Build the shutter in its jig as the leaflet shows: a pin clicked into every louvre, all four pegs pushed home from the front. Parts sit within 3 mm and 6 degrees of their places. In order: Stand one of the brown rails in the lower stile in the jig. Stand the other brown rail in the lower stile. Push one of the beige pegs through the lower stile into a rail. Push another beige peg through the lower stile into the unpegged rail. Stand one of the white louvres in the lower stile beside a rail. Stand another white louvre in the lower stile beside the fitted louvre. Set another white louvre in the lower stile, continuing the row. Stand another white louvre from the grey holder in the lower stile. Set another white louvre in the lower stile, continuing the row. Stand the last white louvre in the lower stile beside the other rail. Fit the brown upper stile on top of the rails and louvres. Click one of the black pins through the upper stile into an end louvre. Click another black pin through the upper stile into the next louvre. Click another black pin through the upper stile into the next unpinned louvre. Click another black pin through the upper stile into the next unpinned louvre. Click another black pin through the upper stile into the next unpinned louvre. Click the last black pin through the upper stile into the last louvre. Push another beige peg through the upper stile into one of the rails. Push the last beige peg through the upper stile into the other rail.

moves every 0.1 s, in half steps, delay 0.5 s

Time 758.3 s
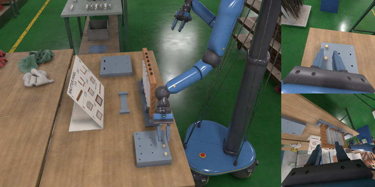C536 R555662658455568442579500439045e638655646 L522722457500571429400500499030e587653535

L500508500
L502516500
L502528498498498500500
L500534498
L500530500
L500520500
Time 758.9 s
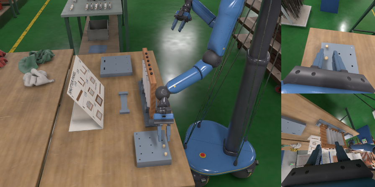C536 R555662658455568442579500439045e638655646 L522722457500571429400500499030e587653535

L500510500
hold
hold
L502500500500500500470
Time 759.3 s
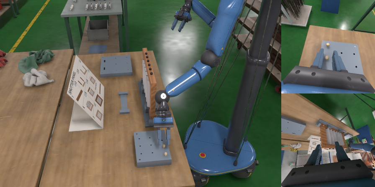C536 R555662658455568442579500439045e638655646 L522729457501570429400500498030e584652534

hold
hold
hold
hold
L500500502
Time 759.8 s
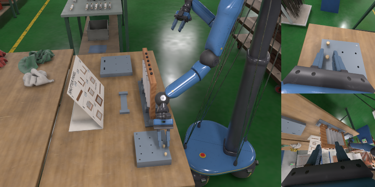C536 R555662658455568442579500439045e638655646 L522731457501570429400500498030e583651533

hold
L500500500
hold
hold
L500488500
